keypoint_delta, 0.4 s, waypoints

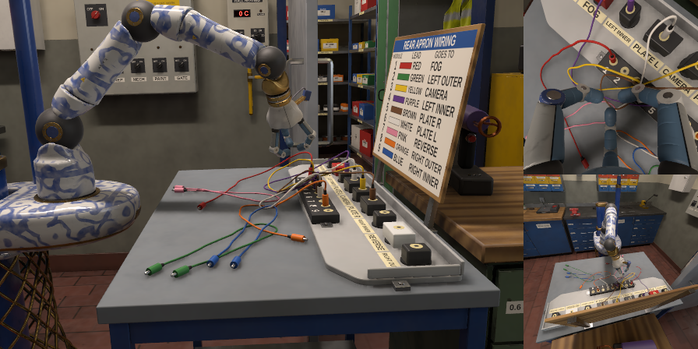R 75 227 1262, 22 89 40, 24 35 -91, 24, tips 0 -20 132, 17 10 133, -17 10 133. Base. Camera 1203, -1 22 97, 100 3 0

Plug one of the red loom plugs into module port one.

R548489573460539422503506428t500499500i500500500m500500500 B500500500
